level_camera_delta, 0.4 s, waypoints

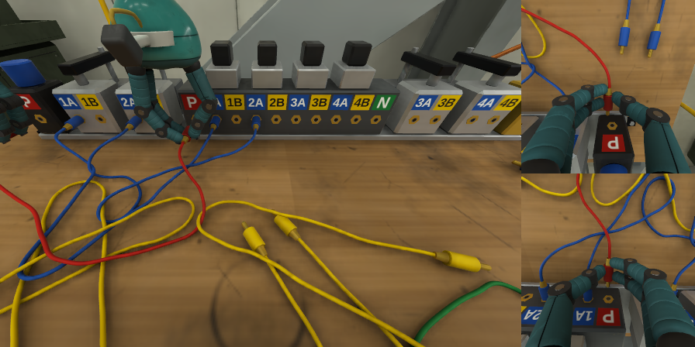R -114 145 252, 0 100 -1, -100 0 -7, 6, tips 0 -12 144, 12 10 145, -12 12 146. L -393 143 251, 0 100 -1, -100 0 7, 6, tips 0 13 144, 12 -8 146, -12 -12 146. Base. Head 0 43. Camera 203, 0 68 73, 100 0 0

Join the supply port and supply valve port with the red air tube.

R497505516500500501494t500526485i500481491m500477488 L495506518500500501494t500474485i500521489m500522490 B500500500 E500500
